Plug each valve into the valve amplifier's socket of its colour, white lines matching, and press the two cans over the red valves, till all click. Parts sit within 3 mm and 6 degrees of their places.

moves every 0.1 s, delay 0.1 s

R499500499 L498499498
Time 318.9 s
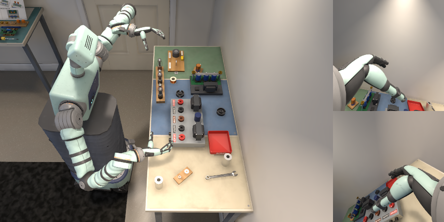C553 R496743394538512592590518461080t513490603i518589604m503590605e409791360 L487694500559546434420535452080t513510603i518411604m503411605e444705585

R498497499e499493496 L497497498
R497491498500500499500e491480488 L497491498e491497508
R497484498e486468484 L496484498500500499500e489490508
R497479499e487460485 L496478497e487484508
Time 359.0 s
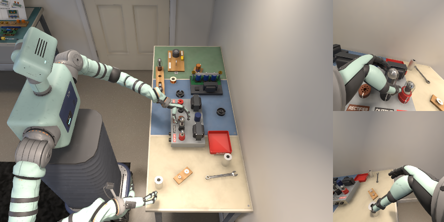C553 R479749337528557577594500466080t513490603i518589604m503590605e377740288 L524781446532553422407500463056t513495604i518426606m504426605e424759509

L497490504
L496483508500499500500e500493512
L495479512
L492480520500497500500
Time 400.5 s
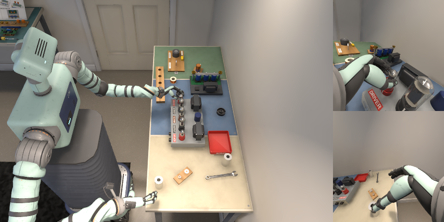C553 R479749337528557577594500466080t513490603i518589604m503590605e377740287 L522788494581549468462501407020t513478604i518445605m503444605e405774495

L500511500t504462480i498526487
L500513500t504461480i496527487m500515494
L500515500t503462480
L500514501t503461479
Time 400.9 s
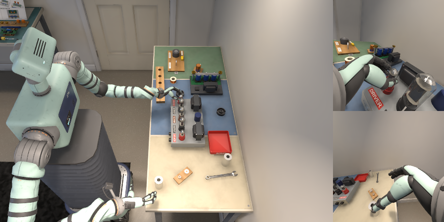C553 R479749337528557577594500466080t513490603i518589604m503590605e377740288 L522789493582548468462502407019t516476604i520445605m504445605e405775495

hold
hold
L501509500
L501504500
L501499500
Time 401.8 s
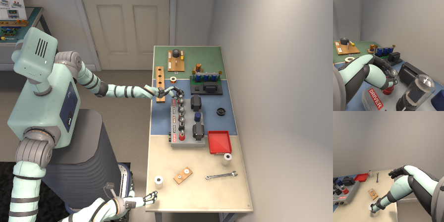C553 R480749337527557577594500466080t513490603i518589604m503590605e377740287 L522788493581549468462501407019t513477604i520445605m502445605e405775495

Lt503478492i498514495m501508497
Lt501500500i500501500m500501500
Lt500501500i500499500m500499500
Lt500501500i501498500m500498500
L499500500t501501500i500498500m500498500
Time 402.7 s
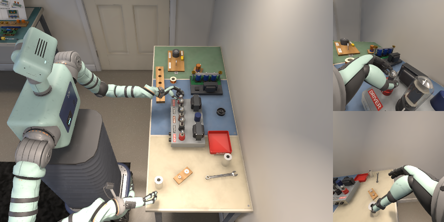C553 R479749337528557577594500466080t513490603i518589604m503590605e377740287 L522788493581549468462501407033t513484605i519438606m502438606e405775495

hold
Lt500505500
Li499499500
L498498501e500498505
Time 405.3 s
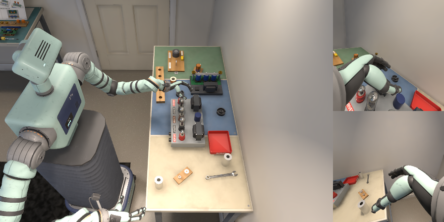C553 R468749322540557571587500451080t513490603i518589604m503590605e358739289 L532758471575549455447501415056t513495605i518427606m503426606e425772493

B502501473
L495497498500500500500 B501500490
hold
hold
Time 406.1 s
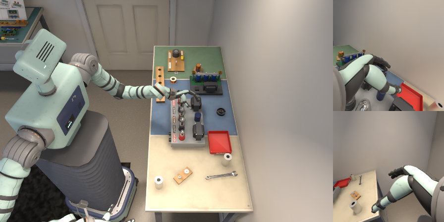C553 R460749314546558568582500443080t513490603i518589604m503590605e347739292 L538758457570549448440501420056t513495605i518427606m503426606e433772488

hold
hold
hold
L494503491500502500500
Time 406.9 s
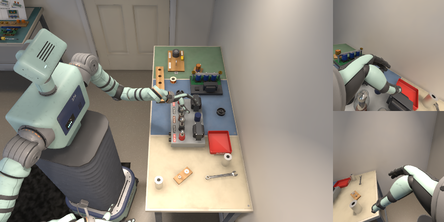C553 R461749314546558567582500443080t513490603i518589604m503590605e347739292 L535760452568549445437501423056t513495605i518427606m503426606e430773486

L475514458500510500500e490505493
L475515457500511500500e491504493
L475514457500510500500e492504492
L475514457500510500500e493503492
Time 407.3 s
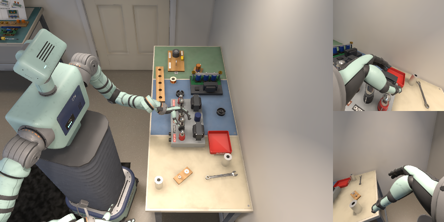C553 R460749314546558568582500443080t513490603i518589604m503590605e347739292 L525766433559549436426501432056t513495605i518427606m503426606e424776483

L475514457500511501500e495502492
L475514458500511501500e498501493
L475514457500510500500e505499499
L475515457500510500500e507499499
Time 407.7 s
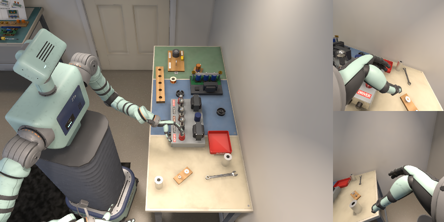C553 R460749314546558567582500443080t513490603i518589604m503590605e347739292 L512773411547550427416500446056t513495605i518427606m503426606e421778478

L476515458500511500500e506499494
L475514457500511500500e511497495
L475514457500510501500e514496494
L476514459500510501500e518495494
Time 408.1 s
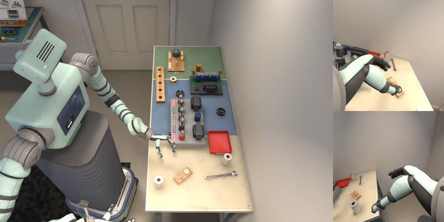C553 R461749314546558567582500443080t513490603i518589604m503590605e347739292 L502779392535549421408501460056t513495605i518427606m503426606e423777476

L478513462500510500500e516496492
L483510471500508500500e509497490
L488507480500505500500e505498492
L493503489
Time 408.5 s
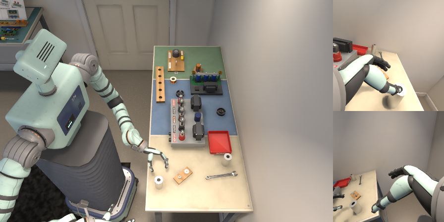C553 R461749314546558568582500443080t513490603i518589604m503590605e347739292 L492784376524550417404500472056t513495605i518427606m503426606e428776472

L497501497
hold
L499501500
hold
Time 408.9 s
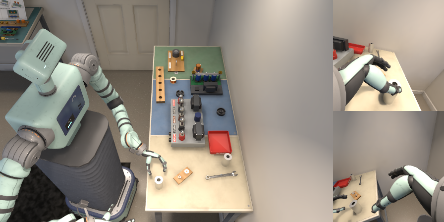C553 R460749314546558568582500443080t513490603i518589604m503590605e347739292 L491785373523550416403500474056t513495605i518427606m503426606e428776470

hold
hold
hold
L499500499
L498500498
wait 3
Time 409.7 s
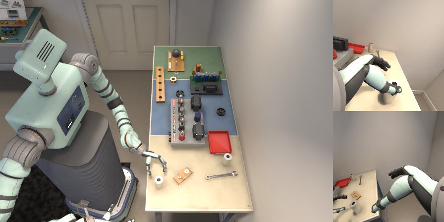C553 R460749314546558568582500443080t513490603i518589604m503590605e347739292 L491785373523550416403500474056t513495605i518427606m503426606e428776470

L500507497501501500500
L501514494
L502520492
L502523491500500501500
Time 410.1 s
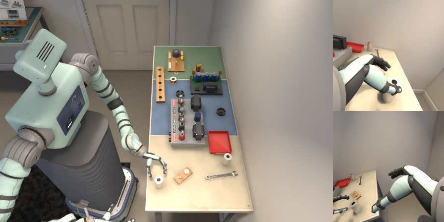C553 R461749314546558567582500443080t513490603i518589604m503590605e347739292 L491789371522550416403500475056t513495605i518427606m503426606e428776469

L501523491
L500521491e504498492
L500516493
L500510495
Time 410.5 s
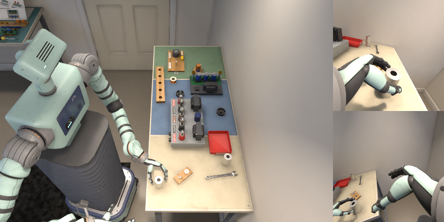C553 R460749314546558567582500443080t513490603i518589604m503590605e347739292 L492798367521550416403500475056t513495605i518427606m503426606e428776465

L499506498
L499502499
hold
hold
hold
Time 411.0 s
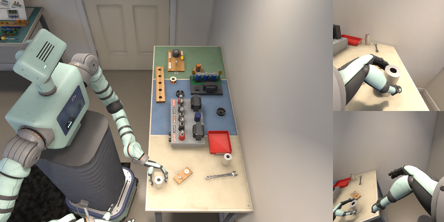C553 R460749314546558568582500443080t513490603i518589604m503590605e347739292 L493800367521550416403500475056t513495605i518427606m503426606e428776464

Lt500495500i500503500m500505500
hold
Lm500505500
Lt500496500i500503500m500506500
Lt500496500i500503500m500506500
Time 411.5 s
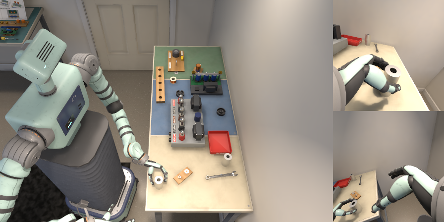C553 R460749314546558568582500443080t513490603i518589604m503590605e347739292 L493800367521550416403500475048t513491605i518429606m503431606e428776464

Lt500496500i500503500m500506500
Lt500496500i500504500m500506500
Lt499496500i500505500m500506500
Lt499501500i500506500m500501499
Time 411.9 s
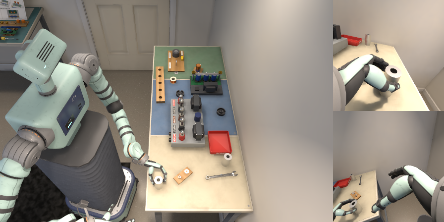C553 R461749314546558568582500443080t513490603i518589604m503590605e347739292 L493800367521550416403500475039t513487605i518434606m503437606e428776464

Li500506500
Li500507500
Li500507500
Lt500495500i500503499m500501500
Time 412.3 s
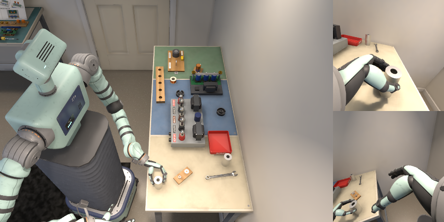C553 R460749314546558568582500443080t513490603i518589604m503590605e347739292 L493800367521550416403499475038t513489605i518440606m503438605e428776464

Lt501488498i500505498m500503499
Lt501482497i500508497m500505499
Li500510497
L499497499t501484497i499512497m500506498
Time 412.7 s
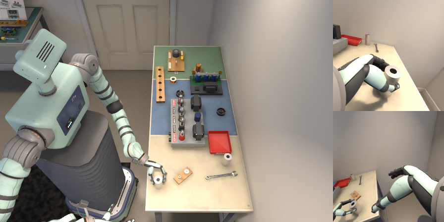C553 R460749314546558568582500443080t513490603i518589604m503590605e347739292 L493800367521550416403499475035t513487604i518440605m503438605e428776464

L499489500
L499482500m501506499
L498479499
L498473499e509497502
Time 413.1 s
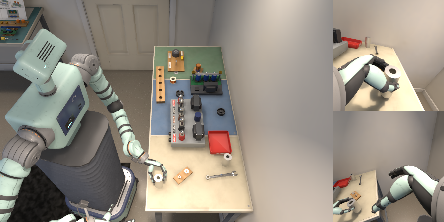C553 R461749314546558568582500443080t513490603i518589604m503590605e347739292 L493795367521550416403499475034t513487604i517441605m503439605e428775464

L499466499
L499461499500501500500
L499456499e516493498
L499455499e524489499
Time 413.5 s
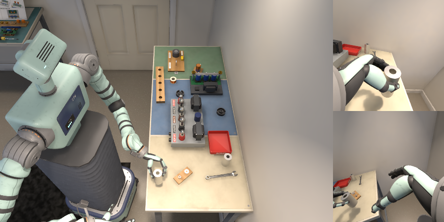C553 R461749314546558568582500443080t513490603i518589604m503590605e347739292 L493778367521550416403499476034t513487604i517441605m504439605e431774464

L499457499e528486499
L499464499e522489496
L499474499e515492496
L498485499e511493499
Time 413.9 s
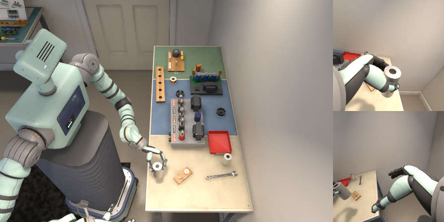C553 R461749314546558568582500443080t513490603i518589604m503590605e347739292 L493762367521550416403499476034t513487604i517441605m504439605e441770463

L498494499e507495501
hold
hold
hold
B501500503
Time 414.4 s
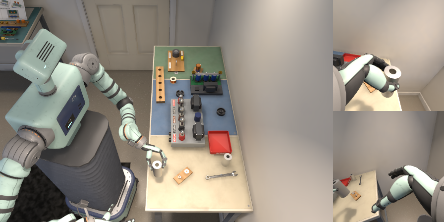C553 R460749314546558568582500443080t513490603i518589604m503590605e347739292 L493758367521550416403499476034t513487604i517441605m504439605e443768462

B504500514
B508501528
B512501542
B515502553
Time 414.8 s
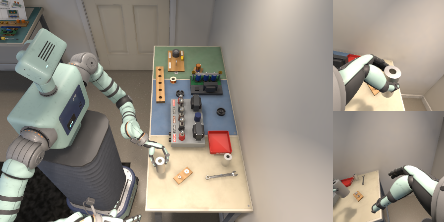C553 R468749319542557570586500448080t513490603i518589604m503590605e355739290 L497758373526550418405499470034t513487604i517441605m504439605e443768465

B518502562
B519502568
B520503571
B520503570
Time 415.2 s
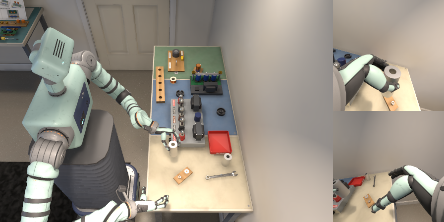C553 R495749337527558577594501466080t513490603i518589604m503590605e386739287 L512759396541551424412499452034t513487604i517441605m504439605e440768475

B519502566
L494497503 B516502559
B513502549
Li500510498m500506498 B510501537
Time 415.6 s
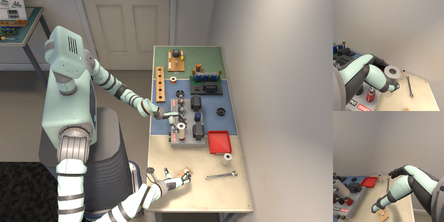C553 R515749360512558581599500485080t513490603i518589604m503590605e418739289 L521759421555550434423499436034t513487604i517441605m504439605e434769485

B507501523
B503500509
hold
hold
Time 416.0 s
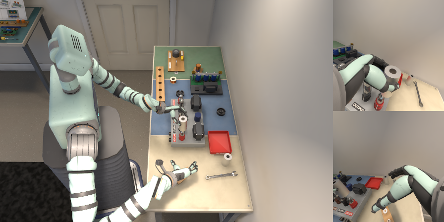C553 R520749367507558581600500491080t513490603i518589604m503590605e431739292 L523759429559550437427499431034t513487604i518441605m503439605e431769489

hold
hold
hold
hold
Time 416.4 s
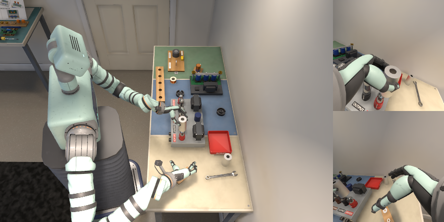C553 R520749367507557582600500491080t513490603i518589604m503590605e431739292 L522758428559550437427499431034t513487604i518441605m503439605e431769488

hold
L498497502
L498490507500499500500
L498483514e510492510
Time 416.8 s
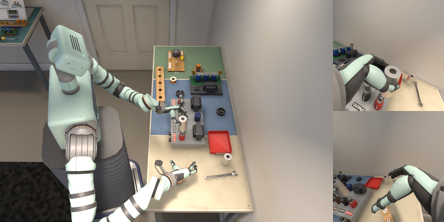C553 R520749367507557582600500491080t513490603i518589604m503590605e431739292 L522758429559551437427499431034t513487604i518441605m503439605e432769488

L499476525500498500500e510490518
L499473537500496500500e507490520
L498479545500496500500e500492525
L498489550500496499500e493493531
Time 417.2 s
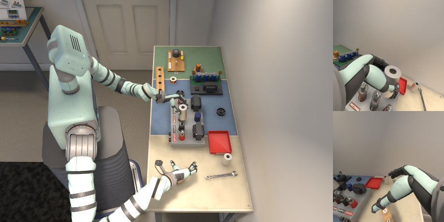C553 R520749367507557582600500491080t513490603i518589604m503590605e431739292 L522748442561551440430499428034t513487604i518441605m503439605e433766494

L499495553500495499500e489493533
L499498554500495500500e487492533
L499500553500496500500e486491533
L499502552500496500500e485490531
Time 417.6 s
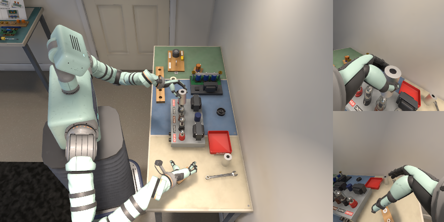C553 R520749367507557582600500491080t513490603i518589604m503590605e431739292 L522746465565550444435499424034t513487604i518441605m503439605e427764508

L499510551500495500500e482491527
L498518547500495500500e479493522
L498529539500496500500
L499537529500496500500
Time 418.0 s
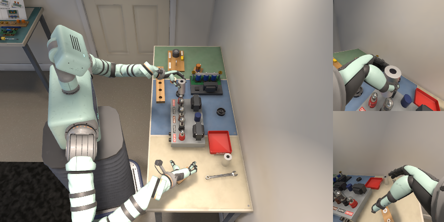C553 R520749367507557582600500491080t513490603i518589604m503590605e431739292 L522752487569550448440499420034t513487604i518441605m503439605e417761520

L499533517
L498524506
L498513501
hold
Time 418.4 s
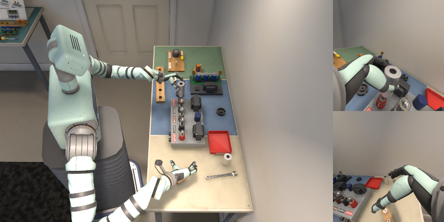C553 R520749367507558581600500491080t513490603i518589604m503590605e431739292 L522765493570550449442499419034t513487604i518441605m503439605e409763521

hold
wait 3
L498498501
hold
hold
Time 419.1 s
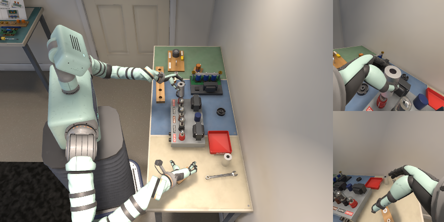C553 R520749367507558581600500491080t513490603i518589604m503590605e431739292 L522765494570550450442499418034t513487604i518441605m503439605e409763521

hold
L501501500502500502500
L503504500504500504500
L502513500503500503500e511497500
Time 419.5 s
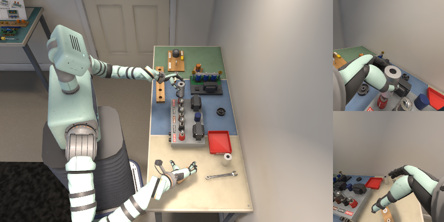C553 R520749367507558581600500491080t513490603i518589604m503590605e431739292 L523765494569553451442499418034t513487604i518441605m503439605e409763521

L500521500501500502500e505500498
L499525500e502503495
L498525500t502484498
L498521500
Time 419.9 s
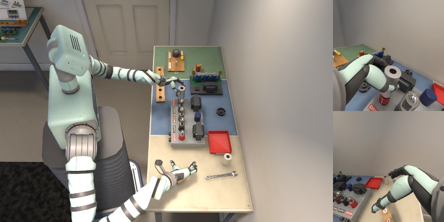C553 R520749367507558581600500491080t513490603i518589604m503590605e431739292 L524775494568556452442499418034t513487604i518441605m503439605e410764520

L498516500
L499513500
L499513500
L498512500
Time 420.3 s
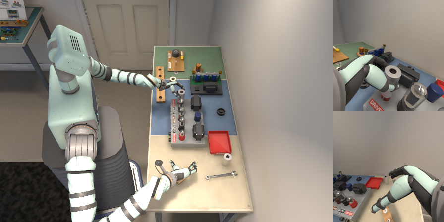C553 R520749367507558581600500491080t513490603i518589604m503590605e431739292 L524782494568556452442499418034t513487605i518441605m503439605e408766517

L498510500
L498506500
hold
hold
